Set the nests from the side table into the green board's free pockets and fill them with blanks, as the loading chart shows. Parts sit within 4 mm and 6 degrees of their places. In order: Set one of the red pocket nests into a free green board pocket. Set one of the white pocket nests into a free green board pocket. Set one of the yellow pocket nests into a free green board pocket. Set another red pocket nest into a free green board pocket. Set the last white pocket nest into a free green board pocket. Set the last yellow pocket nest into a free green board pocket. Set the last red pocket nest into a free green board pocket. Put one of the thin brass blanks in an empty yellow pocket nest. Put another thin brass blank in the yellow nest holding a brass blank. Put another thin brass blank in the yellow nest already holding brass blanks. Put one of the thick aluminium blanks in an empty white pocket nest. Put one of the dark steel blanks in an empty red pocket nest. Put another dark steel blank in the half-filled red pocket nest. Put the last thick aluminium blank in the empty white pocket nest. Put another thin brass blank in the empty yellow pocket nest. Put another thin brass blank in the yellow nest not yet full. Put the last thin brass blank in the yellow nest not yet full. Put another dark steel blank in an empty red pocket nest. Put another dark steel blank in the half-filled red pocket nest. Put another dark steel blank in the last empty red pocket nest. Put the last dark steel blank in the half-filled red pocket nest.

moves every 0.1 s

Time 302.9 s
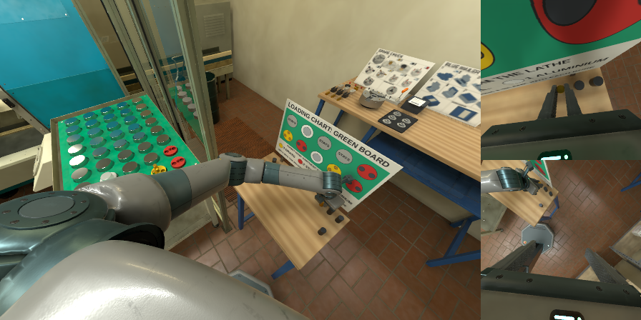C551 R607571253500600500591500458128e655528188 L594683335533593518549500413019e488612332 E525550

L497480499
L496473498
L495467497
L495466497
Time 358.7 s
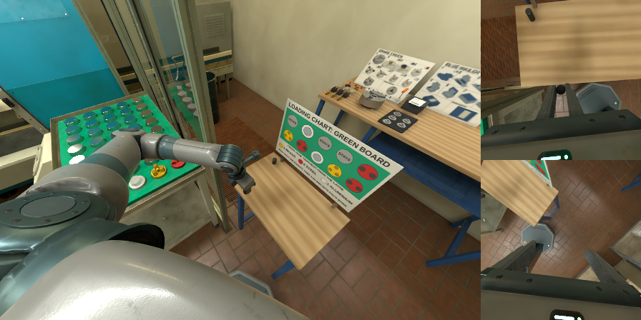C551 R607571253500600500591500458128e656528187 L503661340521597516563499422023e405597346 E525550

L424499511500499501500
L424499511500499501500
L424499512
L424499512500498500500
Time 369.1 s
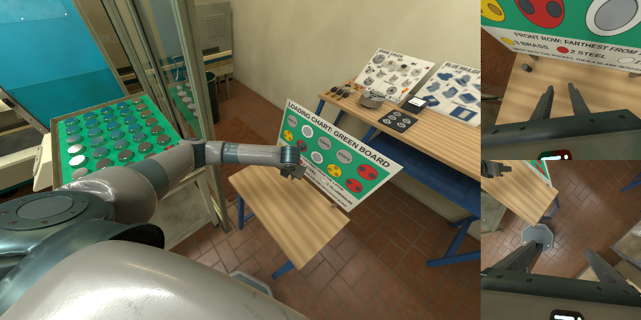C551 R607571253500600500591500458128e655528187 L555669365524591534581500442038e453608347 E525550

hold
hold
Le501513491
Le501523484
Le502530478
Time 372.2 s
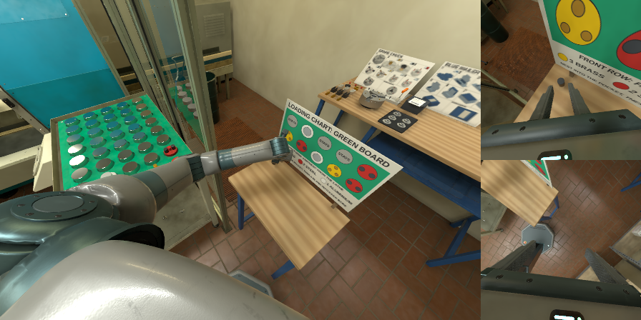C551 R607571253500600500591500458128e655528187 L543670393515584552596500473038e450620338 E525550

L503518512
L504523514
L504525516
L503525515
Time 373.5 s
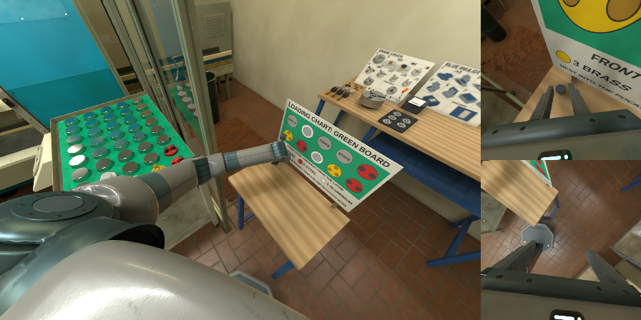C551 R607571253500600500591500458128e655528187 L545683401515584552596500472038e455621337 E525550

hold
hold
hold
L498495499
L498489498
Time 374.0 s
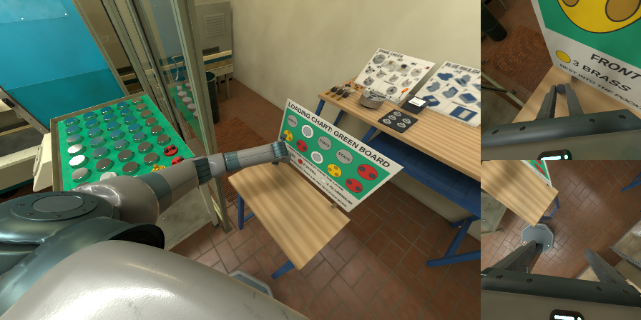C551 R607571253500600500591500458128e655528187 L545683401514584552596500473023e456621336 E525550

L497480496
L497472495e495491508
L497467494
L497466494
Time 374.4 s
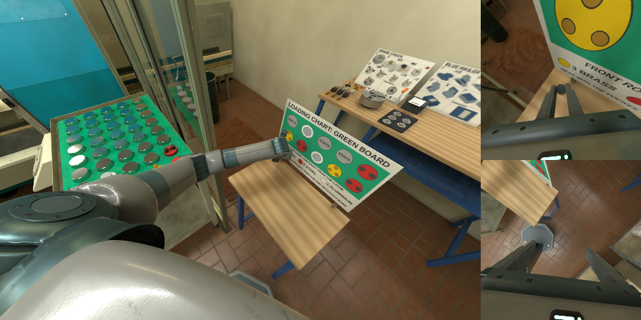C551 R607571253500600500591500458128e655528187 L545676400515584552596500473023e454619338 E525550

L497471494
L498478495
L498486497
hold
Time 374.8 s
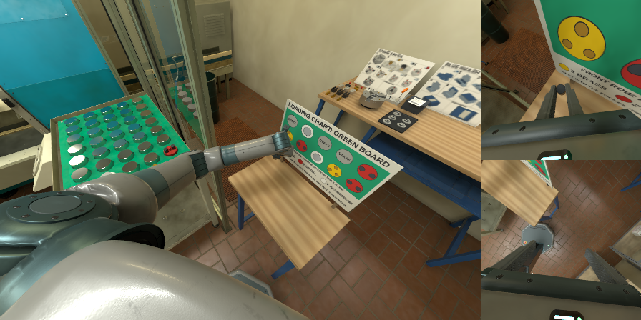C551 R607571253500600500591500458128e655528187 L544668398514584552596500473023e453617340 E525550

hold
hold
hold
L498494499
L496489497
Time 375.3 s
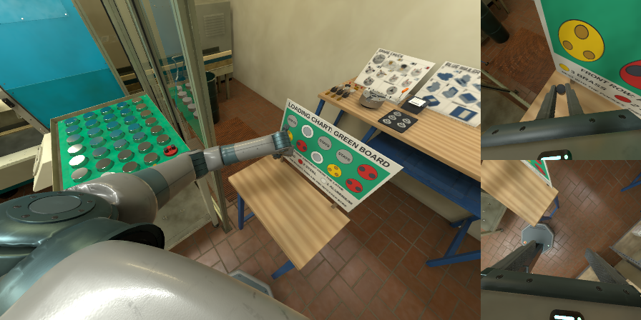C551 R607571253500600500591500458128e655528187 L544667398514584552596500473023e453617340 E525550

L489482492500501499500
L479479484
L466482474500503500500e462500501
L455486465500504500500e450503498
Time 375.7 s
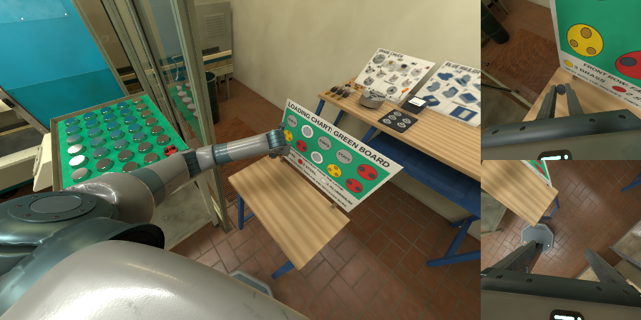C551 R607571253500600500591500458128e655528187 L538661393516584552596500471023e446617341 E525550

L446492459500506500500e440504494
L442496455500507500500e435504489
L440499454500508501500e433501486
L439500454500508501500e432498484
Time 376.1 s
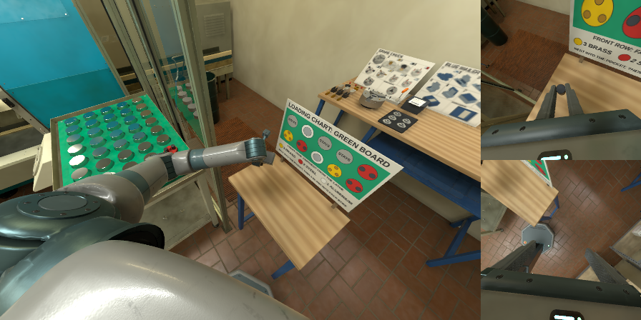C551 R607571253500600500591500458128e656528187 L522660381520584551594500465023e426618338 E525550

L439500455500508500500e430493482
L437500456499508500500
L436500459499509500500
L433500462499509501500
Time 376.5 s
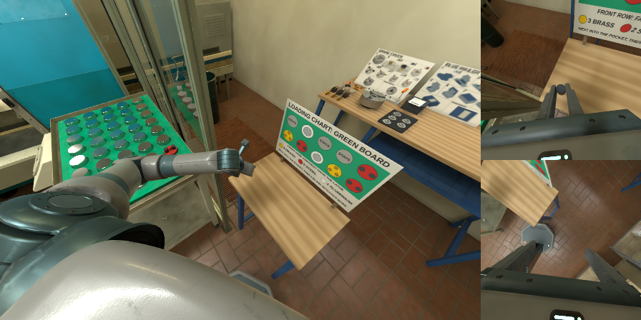C551 R607571253500600500591500458128e656528187 L503660367524584549590500457023e403615332 E525550

L431500468500510500500
L429500474500510500500
L428499484500510500500
L427499493500510500500
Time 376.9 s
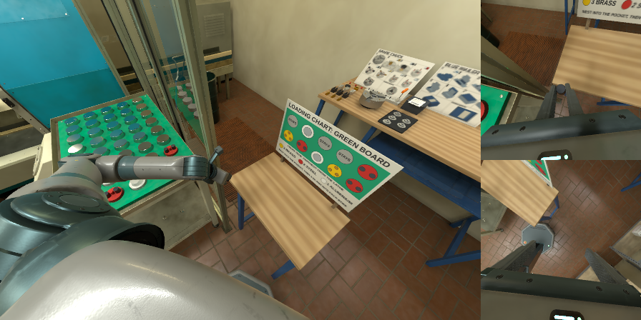C551 R608571253500600500591500458128e656528187 L481660358529584546585500447023e377602323 E525550

L427499503500510500500
L427499511500509500500
L429499518500509501500
L431499524500509501500
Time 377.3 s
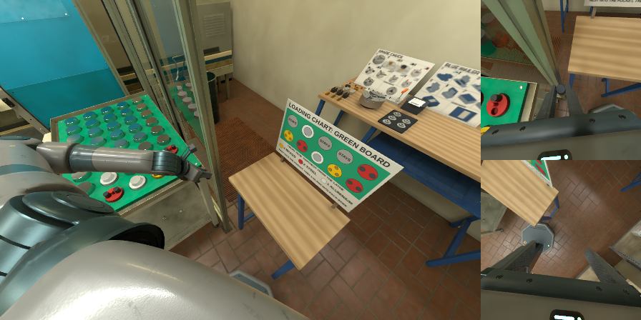C550 R608571253500600500591500458128e656528188 L455660362534584542578500437023e357577314 E525550

L433499529500510501500
L435498533500509500500
L438498535500508500500
L442498536500507500500
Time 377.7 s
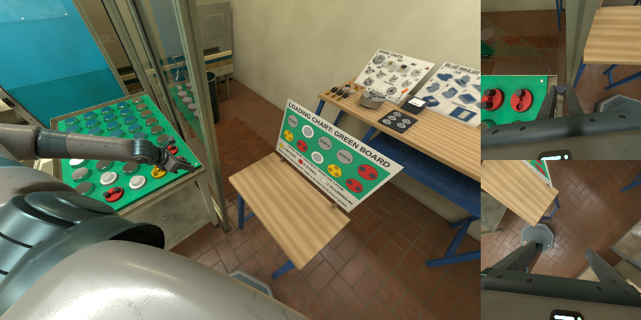C550 R608571253500600500591500458128e656528188 L435661372538584538571499430023e350557309 E525550

L446498535501507500500
L450497534501506500500
L453498533501505500500
L454501533501505500500
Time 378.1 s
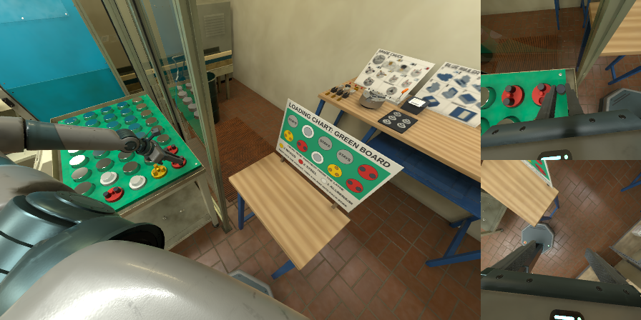C551 R608571253500600500591500458128e656528188 L419661383541584535566499425023e349552307 E525550

L455506532501505500500
L462513527
L471519521
L482520512
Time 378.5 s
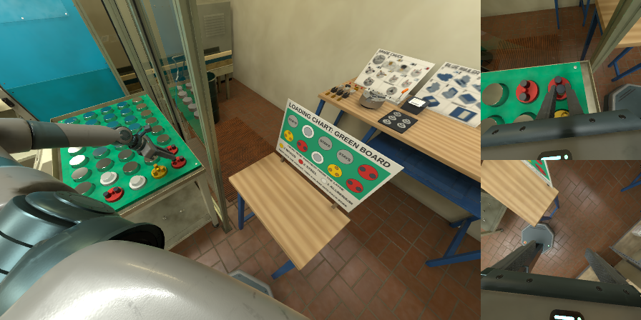C551 R608571253500600500591500458128e656528187 L407665392543584534563499423023e350555308 E525550

L491518505
L496511501
hold
hold
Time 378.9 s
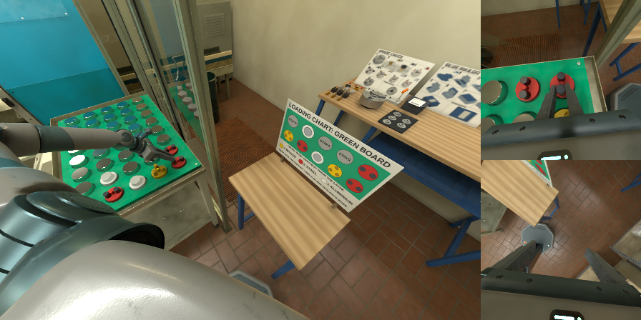C551 R608571253500600500591500458128e656528188 L405670393542584534563500423023e351560309 E525550

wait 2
L501498499500501500500
hold
L501500499
L502502499
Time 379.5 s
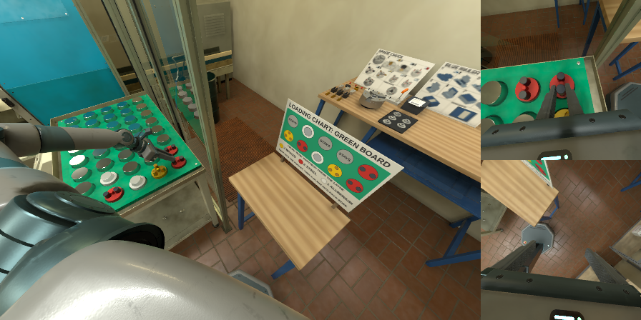C551 R608571253500600500591500458128e656528188 L405670393542584534563500422023e351560309 E525550

L502504499
L503505499
L502505499
L501504498
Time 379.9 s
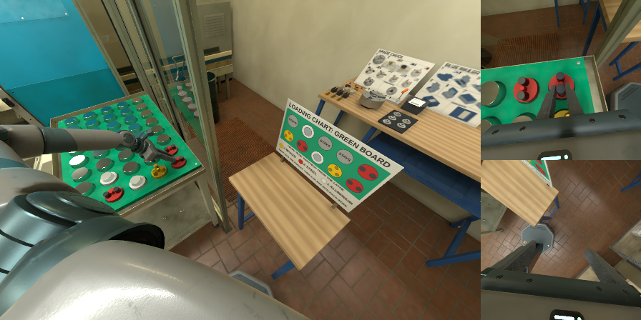C551 R608571253500600500591500458128e656528188 L406672394542584534563500422023e352562310 E525550

L500504498
L500504498
L501504499
L500505499
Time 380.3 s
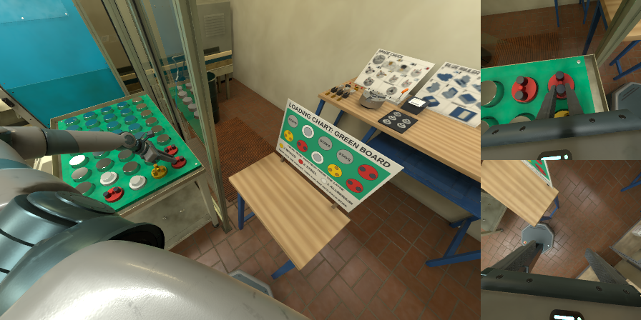C551 R608571253500600500591500458128e656528188 L406673394542584534563500422023e352563310 E525550

L500507499
L501509499
L501509500
L501506500
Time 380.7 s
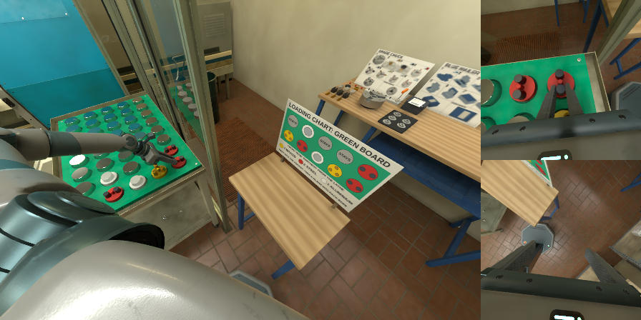C551 R608571253500600500591500458128e657528188 L406676393542584534563500422023e353565310 E525550

hold
L502501499
hold
hold
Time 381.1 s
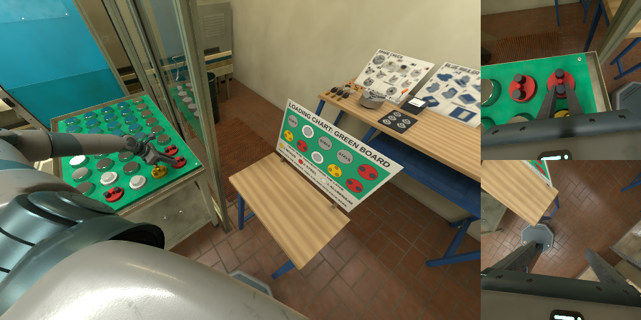C550 R608571253500600500591500458128e656528188 L406677394542584534563500422023e353566311 E525550

hold
L502501499500500499515
L502501499500500499509
hold
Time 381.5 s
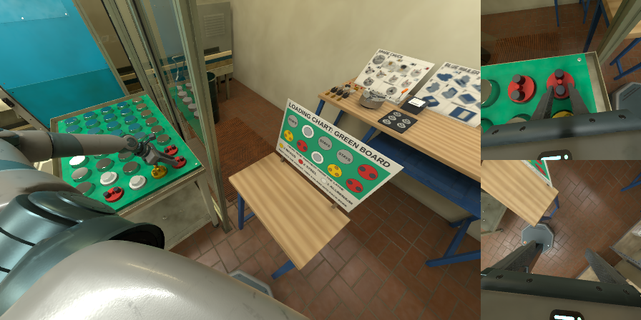C551 R608571253500600500591500458128e656528188 L406677394543584534563499422032e353566310 E525550

hold
L499496498
L499493498
L500485498
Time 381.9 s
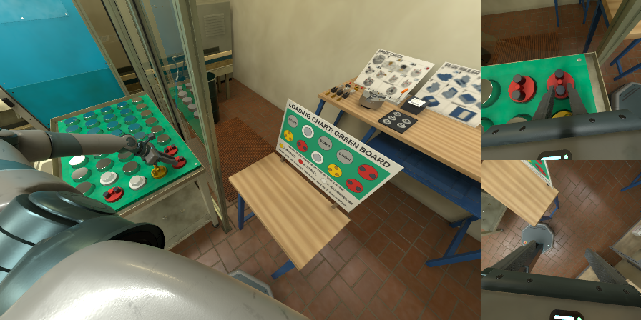C551 R608571253500600500591500458128e656528188 L406676394543584534563499422032e353566310 E525550

L500475499
L501463498
L502454496
L503451492500499500500
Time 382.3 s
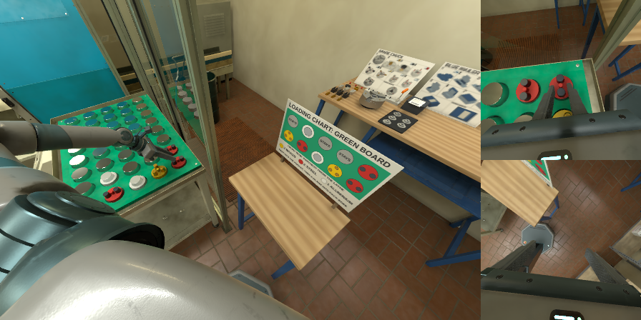C551 R608571253500600500591500458128e656528187 L406667393543584534563499422032e351558309 E525550

L505456487500498501500
L505466483499495501500
L502476482498490502500e495475490
L499484481497485503500e496479490
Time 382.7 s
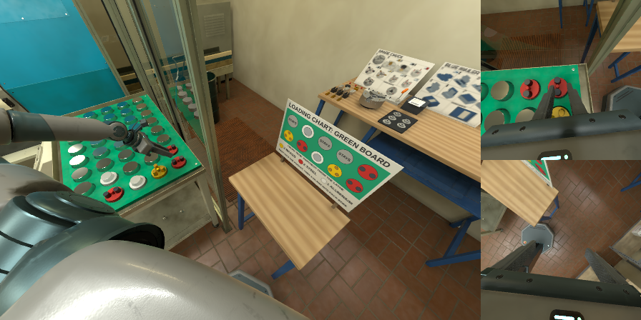C550 R608571253500600500591500458128e656528188 L407655389540585535567500426032e349546306 E525550

L498489481496481503500e497481492
L496493479495479504528
L496495478495478503500
L495498478495477503500
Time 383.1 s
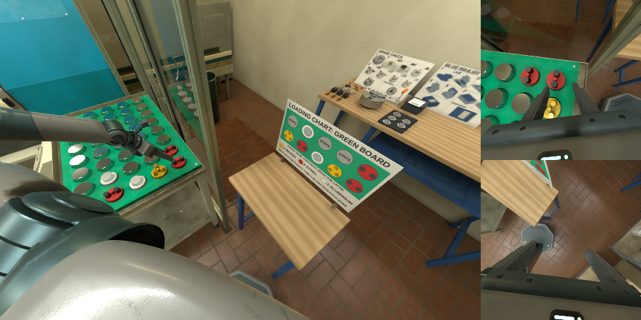C550 R608571253500600500591500458128e656528188 L406653382526588538583500444060e348541303 E525550

L494499477495476503500
L494499477494476503500
L495499475494476503500
L496499474494477502500
